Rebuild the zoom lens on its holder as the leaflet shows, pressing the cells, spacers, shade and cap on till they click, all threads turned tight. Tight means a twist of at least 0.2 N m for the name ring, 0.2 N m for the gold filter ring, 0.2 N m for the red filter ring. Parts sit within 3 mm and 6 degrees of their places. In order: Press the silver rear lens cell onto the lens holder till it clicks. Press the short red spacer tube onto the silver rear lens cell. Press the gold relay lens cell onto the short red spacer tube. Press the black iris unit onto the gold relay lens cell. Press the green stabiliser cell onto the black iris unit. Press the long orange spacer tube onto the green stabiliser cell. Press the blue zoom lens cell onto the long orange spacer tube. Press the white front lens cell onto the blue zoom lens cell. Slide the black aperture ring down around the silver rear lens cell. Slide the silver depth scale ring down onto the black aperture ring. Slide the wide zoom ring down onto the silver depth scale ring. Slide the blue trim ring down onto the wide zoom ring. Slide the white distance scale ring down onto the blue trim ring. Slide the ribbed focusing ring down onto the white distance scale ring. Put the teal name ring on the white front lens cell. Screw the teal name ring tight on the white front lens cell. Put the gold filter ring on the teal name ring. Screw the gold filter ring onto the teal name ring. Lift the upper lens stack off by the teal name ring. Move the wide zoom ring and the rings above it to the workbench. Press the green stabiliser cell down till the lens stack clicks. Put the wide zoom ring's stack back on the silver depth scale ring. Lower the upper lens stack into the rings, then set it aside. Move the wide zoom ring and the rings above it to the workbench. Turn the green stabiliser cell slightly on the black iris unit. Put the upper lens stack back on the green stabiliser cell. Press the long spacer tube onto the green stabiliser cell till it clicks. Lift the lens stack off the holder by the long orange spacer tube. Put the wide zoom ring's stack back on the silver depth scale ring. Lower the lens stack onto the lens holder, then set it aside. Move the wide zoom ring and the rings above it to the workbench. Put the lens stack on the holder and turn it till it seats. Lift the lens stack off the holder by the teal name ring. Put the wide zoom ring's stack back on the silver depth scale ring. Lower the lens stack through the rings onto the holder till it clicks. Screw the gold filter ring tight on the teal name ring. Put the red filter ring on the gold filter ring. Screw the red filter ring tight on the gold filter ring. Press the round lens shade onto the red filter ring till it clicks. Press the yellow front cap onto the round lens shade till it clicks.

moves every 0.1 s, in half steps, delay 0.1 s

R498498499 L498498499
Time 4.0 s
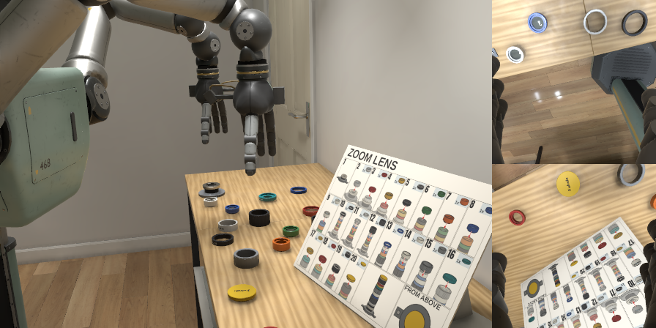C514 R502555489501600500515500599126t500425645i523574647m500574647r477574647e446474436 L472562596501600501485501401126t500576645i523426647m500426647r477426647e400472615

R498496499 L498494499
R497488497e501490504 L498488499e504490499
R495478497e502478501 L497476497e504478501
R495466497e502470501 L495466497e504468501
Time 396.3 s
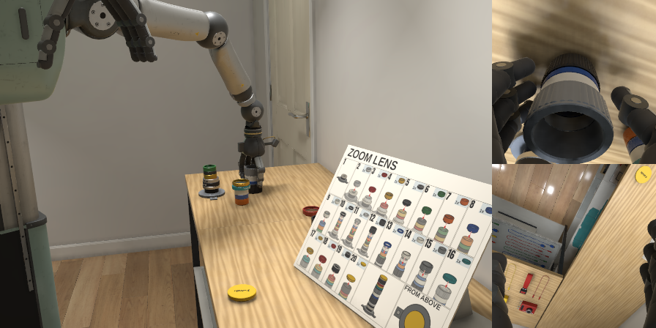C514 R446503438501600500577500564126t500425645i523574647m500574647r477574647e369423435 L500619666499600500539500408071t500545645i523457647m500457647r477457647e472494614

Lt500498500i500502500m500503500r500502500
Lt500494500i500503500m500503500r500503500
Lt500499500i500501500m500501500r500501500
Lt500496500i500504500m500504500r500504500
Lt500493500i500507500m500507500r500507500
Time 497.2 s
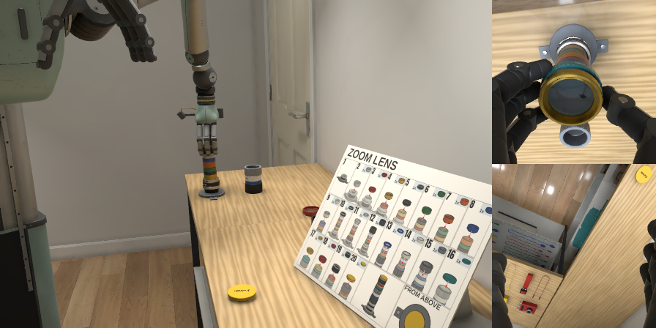C514 R446503438501600500577500564126t500425645i523574647m500574647r477574647e369423436 L464588664500600499496501600049t500531644i523472646m500464646r477475645e461454619

L496502501502454501500
L496502501500456500500
L494502501500456500500
L494502501502456501500
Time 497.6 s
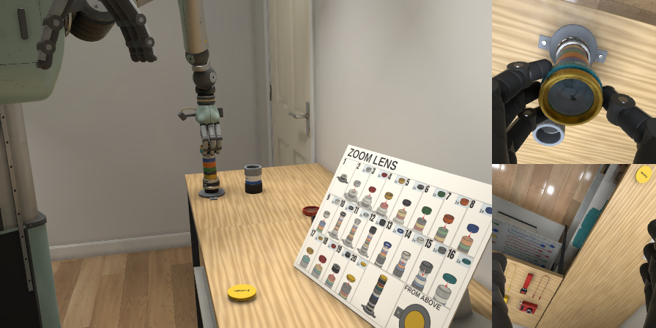C514 R446503438501600500577500564126t500425645i523574647m500574647r477574647e369423436 L464588664500600499463501593049t500531644i523472646m500464646r477475645e458452621

L496502501502458501500
L496502501500474500500
L496502501500490500500
hold
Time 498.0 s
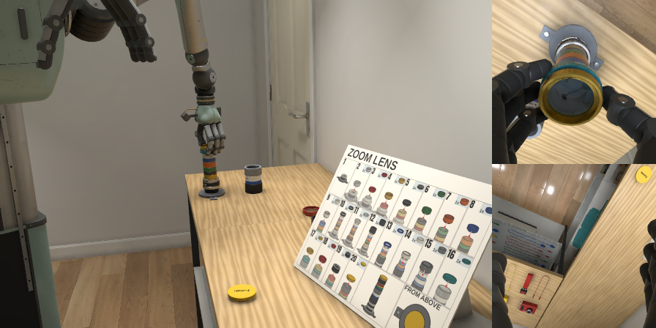C514 R446503438501600500577500564126t500425645i523574647m500574647r477574647e369423436 L463588664500600499439501579049t500531644i523472646m500464646r477475645e455451622

hold
hold
L496502501502482501500
L496504499502462501500
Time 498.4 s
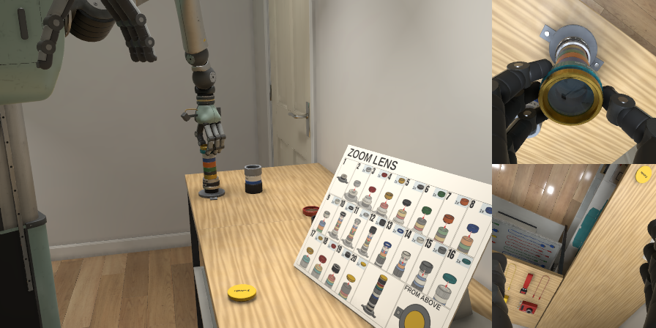C514 R446503438501600500577500564126t500425645i523574647m500574647r477574647e369423436 L463588664500600499438501579049t500531644i523472646m500464646r477475645e455451623

L496504499500456502500
L496502501500456500500
L496504501500454500500
L496504499502454501500
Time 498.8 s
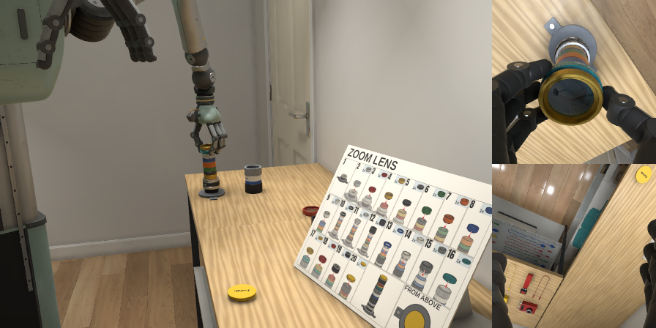C514 R446503438501600500577500564126t500425645i523574647m500574647r477574647e369423436 L463588664500600499415501553049t500531644i523472646m500464646r477475645e451450624

L496504499502456501500
L496504499500454502500
L496504501500456502500
L496504501500458502500
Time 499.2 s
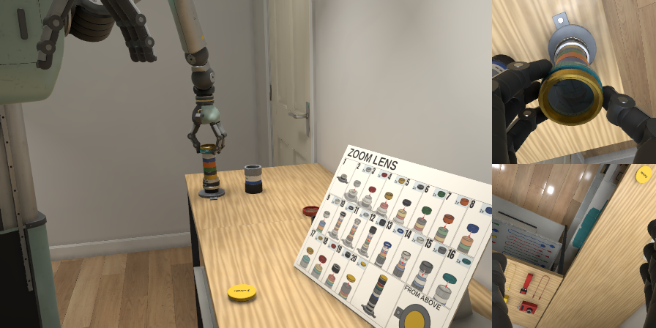C514 R446503438501600500577500564126t500425645i523574647m500574647r477574647e369423436 L463588664500600500402500521049t500531644i523472646m500464646r477475645e447450626

L496504499500474502500
L496504501500490502500
hold
hold
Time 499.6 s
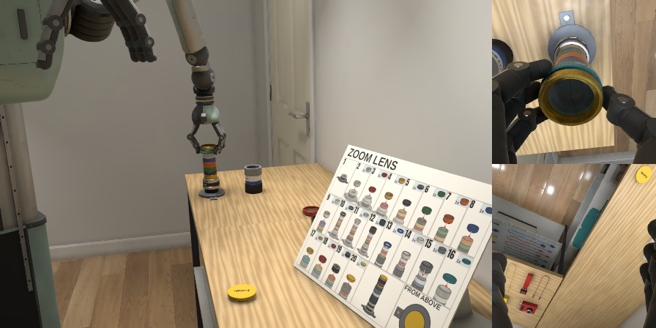C514 R446503438501600500577500564126t500425645i523574647m500574647r477574647e369423436 L463588664500600500400500505049t500531644i523472646m500464646r477475645e445449627

hold
L496502501
L497500503t500480494i500510497m500514498r500508498
Lt500493499i500504500m500505500r500503500
Lt500501500i500499500m500499500r500499500
hold
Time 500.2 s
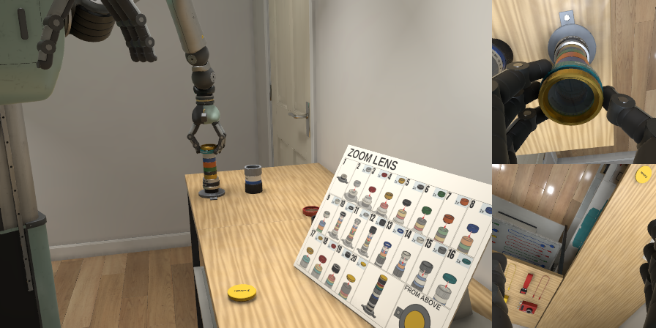C514 R446503438501600500577500564126t500425645i523574647m500574647r477574647e369423436 L463588664500600500400500505050t500532644i523472646m500464647r477475645e444449627

Li500499500m500499500r500499500
Lt500500499r500499500
Lt500502500i500498500m500497500r500497500
Lt500506500i500492500m500494500r500490500
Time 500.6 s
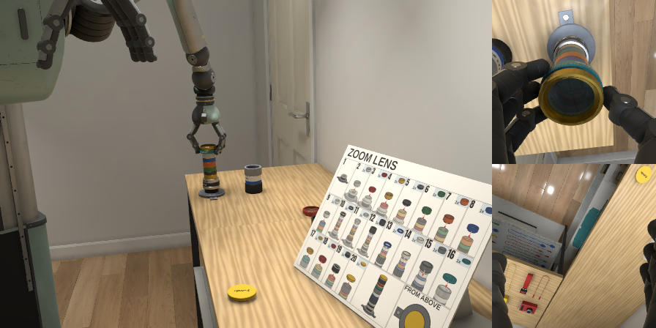C514 R446503438501600500577500564126t500425645i523574647m500574647r477574647e369423436 L463588664500600500400500505054t500533644i523469646m500462647r477473646e445449627

Lt500507501i500491500m500494500r500488501
Lt500505501m500497500r500491501
Li500498500m500501500r500496501
Lm500503500
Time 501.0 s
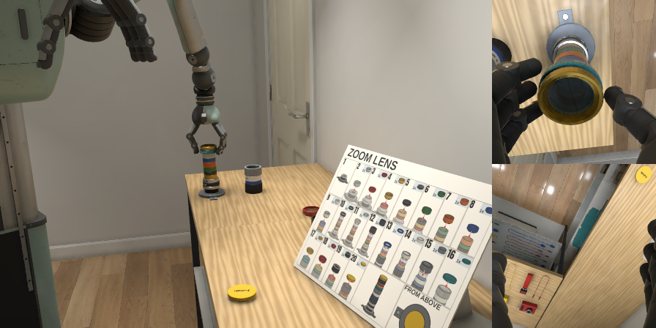C514 R446502438501600500577500564126t500425645i523574647m500574647r477574647e369423436 L463588664499600500400499505065t500539645i523462646m500457647r477463646e445449627

Lt500503500i500498500m500501500r500497500
Lt500506500i500495500m500496500r500494500
Lt500507500i500493500m500494500r500493500
Lm500496500
Lm500499500
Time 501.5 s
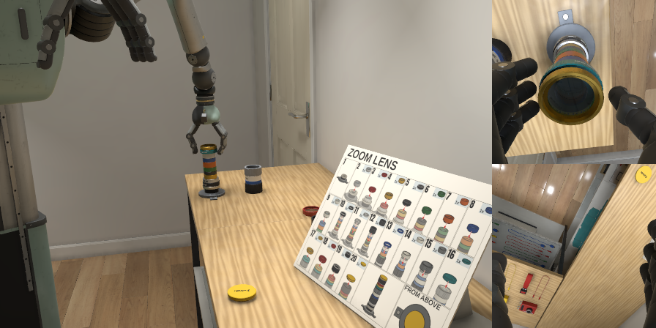C514 R446503438501600500577500564126t500425645i523574647m500574647r477574647e369423436 L463588664499600500400499506071t500544645i523458647m500455647r477457647e445449627

hold
Lt500502500i500498500m500499500r500498500
Lt500502500r500498500
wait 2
L500516498t500502500i500499500m500499500r500498500
L500534498
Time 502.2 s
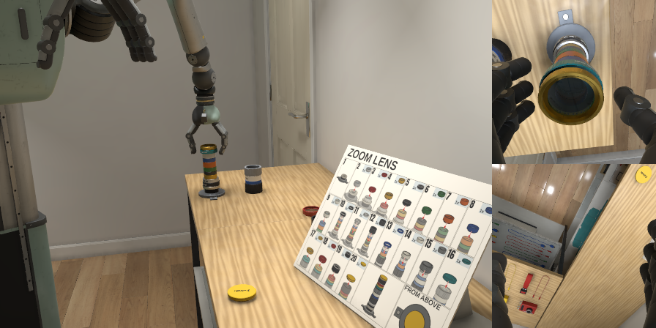C514 R446503438501600500577500564126t500425645i523574647m500574647r477574647e369423436 L463588664499600500400499506077t500548645i523453647m500453647r477454647e445449627

L500540498i500499500m500499500e518538506
L500536500e517534504
L500522500
hold
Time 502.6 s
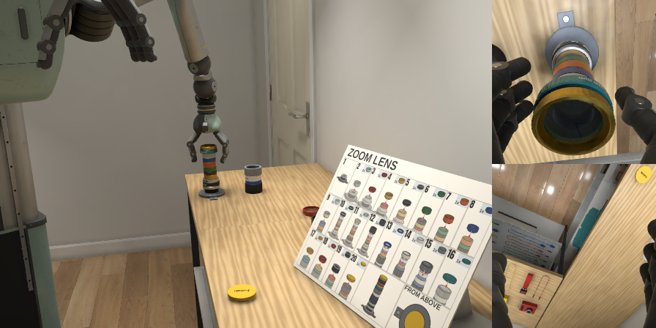C514 R446502438501600500577500564126t500425645i523574647m500574647r477574647e369423436 L464597664499600500400499506079t500549645i523453647m500453647r477452647e448456629

hold
hold
L496498499
hold
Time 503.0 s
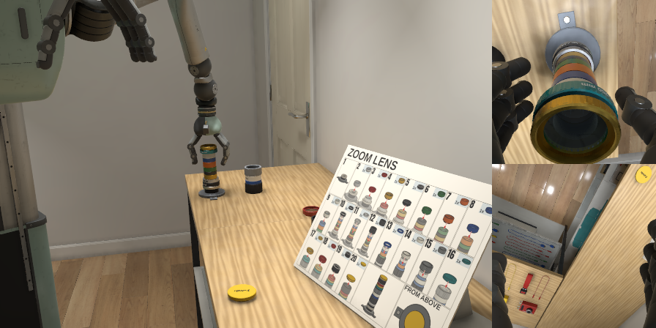C514 R446503438501600500577500564126t500425645i523574647m500574647r477574647e369423435 L464597664499600500400499505079t500549645i523453647m500453647r477452647e448457629

L498498500500508500500
L498498500500544498500
L496498501500584498500
L496498501500602500500
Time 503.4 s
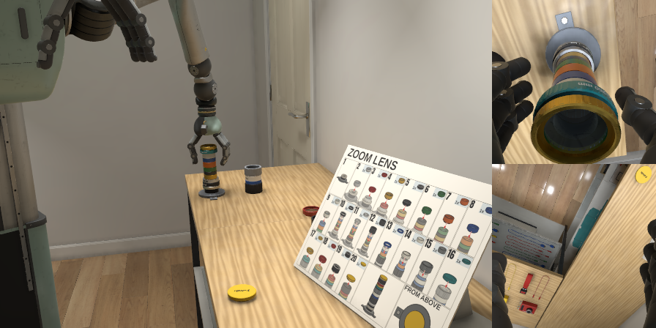C514 R446503438501600500577500564126t500425645i523574647m500574647r477574647e369423435 L464597664500600500402500520079t500549645i523453647m500453647r477452647e449457628

L498498500500604500500
L498498500498604499500
L496498501498604499500
L496498501500604500500
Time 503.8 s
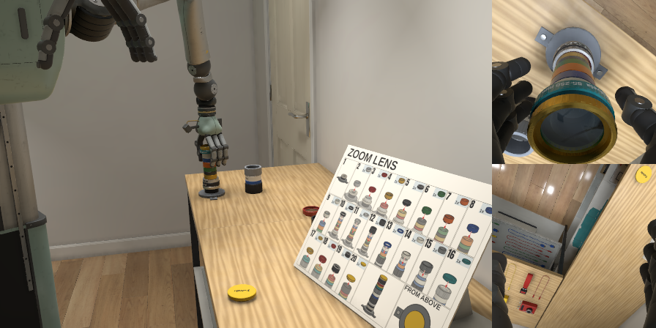C514 R446503438501600500577500564126t500425645i523574647m500574647r477574647e369423435 L464597664500600500437500578079t500549645i523453647m500453647r477452647e458459623

L498498500500598500500
L498498499500562498500
hold
hold
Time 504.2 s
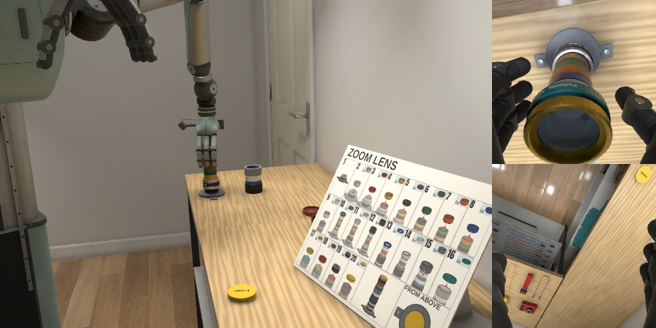C514 R446503438501600500577500564126t500425645i523574647m500574647r477574647e369423435 L464597664500600500508500600079t500549645i523453647m500453647r477452647e464462620

L496498501
hold
hold
L498498500500546500500
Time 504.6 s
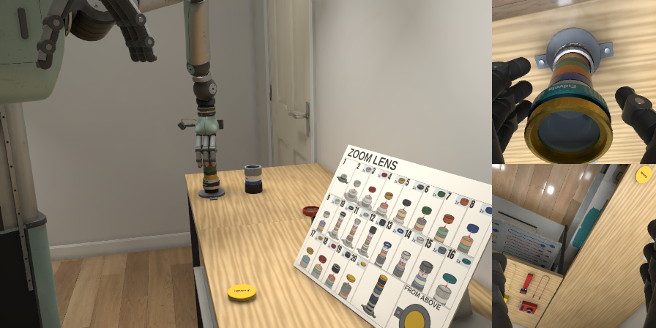C514 R446502438501600500577500564126t500425645i523574647m500574647r477574647e369423435 L463597664500600500509500600079t500549645i523453647m500453647r477452647e464462620

L500500500498592500500
L498500499498606500500
L498500499500606498500
L498500499500606498500
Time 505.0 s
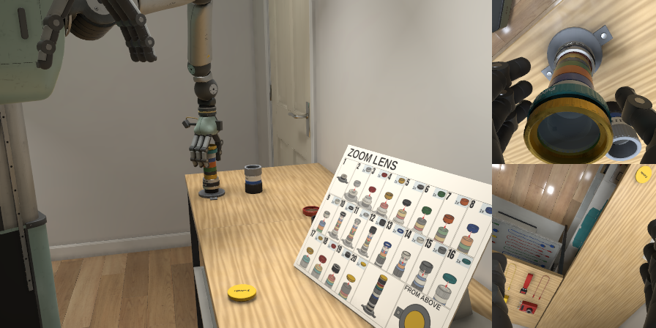C514 R446503438501600500577500564126t500425645i523574647m500574647r477574647e369423435 L464598664499600499559501581079t500549645i523453647m500453647r477452647e468464617

L498500499500608498500t500498500i500502500m500501500r500501500
L498500500500606498500t500495500i500504500m500504500r500505500
L498500500498600500500
L498498499498562500500t500497500i500501500m500501500r500501500
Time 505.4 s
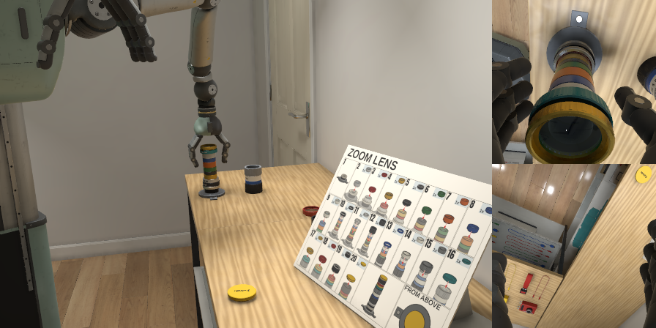C514 R446503438501600500577500564126t500425645i523574647m500574647r477574647e369423435 L464598663500600500597500523078t500549645i523453646m500453647r477452647e471468615

Lt500490499i500505500m500505500r500504500
Lt500500499i500501500m500501500r500501500
L496498501502500500500t500497500i500503500m500504500r500504500
Lt500503500i500499500m500499500r500500499
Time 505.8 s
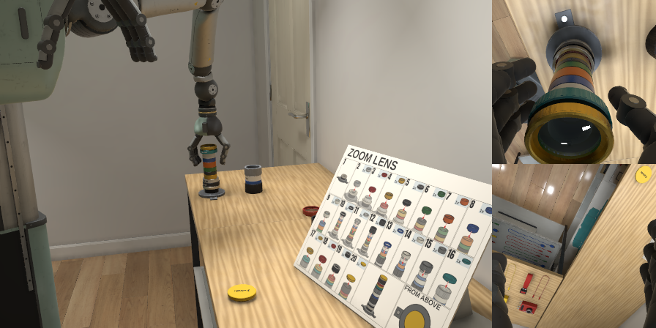C514 R446503438501600500577500564126t500425645i523574647m500574647r477574647e369423435 L464598663499600499599500485066t500542645i523458647m500458647r477457647e472469614

Lr500499500
Lt500498500i500502500m500502500r500501500
L498502500t500495500i500505500m500505500r500505500
L500504498t500493500i500507500m500506500r500507500
Lt500491500i500509500m500508500r500509500
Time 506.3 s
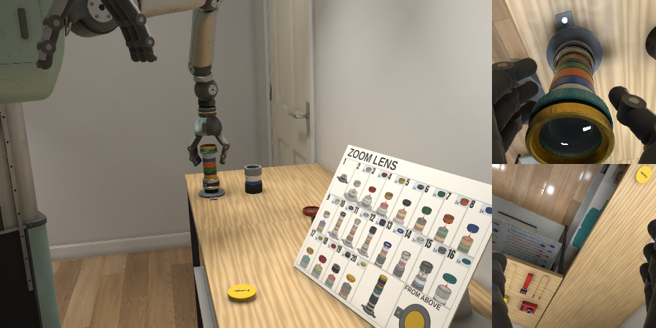C514 R446503438501600500577500564126t500425645i523574647m500574647r477574647e369423435 L464598663499600500599501485067t500543645i523458647m500458647r477458647e472469614

Lt500490500i500510500m500510500r500510500
Lt500488500i500511500m500511500r500511500
Lt500488500i500512500m500512500r500512500
Lt500498500i500500499m500501500r500499500
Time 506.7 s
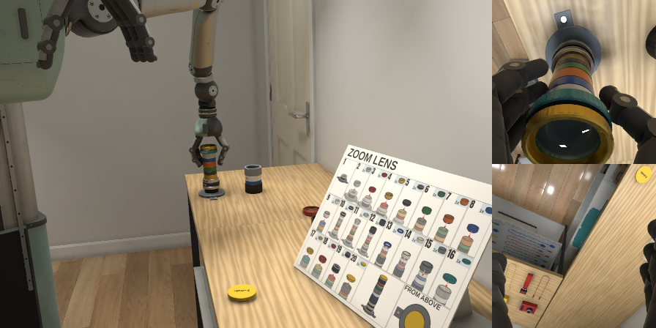C514 R446503438501600500577500564126t500425645i523574647m500574647r477574647e369423435 L464599663499600500599501485046t500532645i523470647m500469647r477470647e472469614

Lt500496498i500500499m500503498r500500499
Lt500488495i500503498m500508497r500503498
Lt500479492i500509497m500513496r500510497
Lt500480493i500509498m500514497
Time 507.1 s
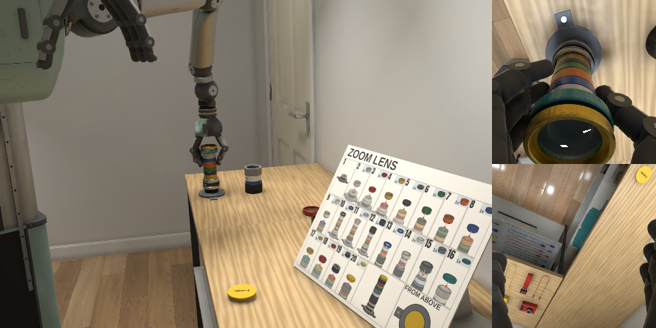C514 R446503438501600500577500564126t500425645i523574647m500574647r477574647e369423435 L464599663499600500599501485039t500527644i523474646m500470647r477473646e472469614

L496498501m500516496
Lt500480493i500508499m500523494r500509498
Lt500479493m500524494r500510498
Lt500479492
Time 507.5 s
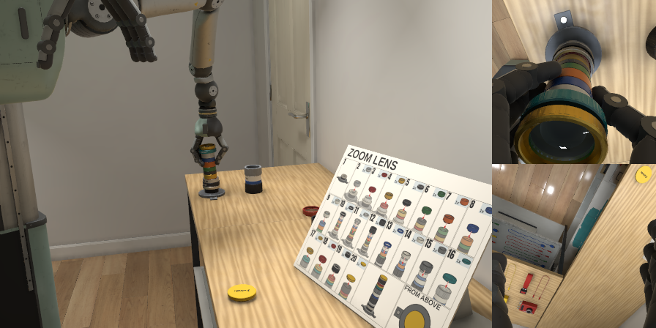C514 R446503438501600500577500564126t500425645i523574647m500574647r477574647e369422435 L464599663499600500599501485037t500523643i523480644m500468647r477479644e472469614

hold
hold
L498496500
L500494502e507508494
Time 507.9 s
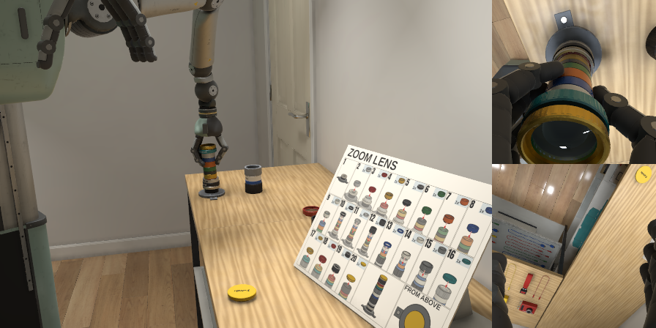C514 R446503438501600500577500564126t500425645i523574647m500574647r477574647e369422435 L464599663499600500599501485037t500524644i523482644m500469647r477480645e472469614

L500494502
L500496502
hold
hold
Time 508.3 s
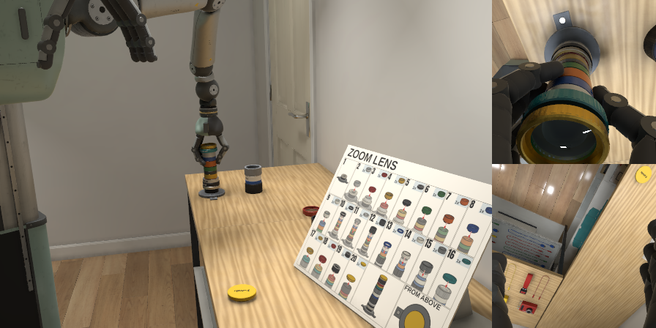C514 R446503438500600500577500564126t500425645i523574647m500574647r477574647e369423435 L465598663499600500599501485037t500524644i523482645m500469647r477480645e473469613

L498498500
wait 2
L500502500
L500506500
hold
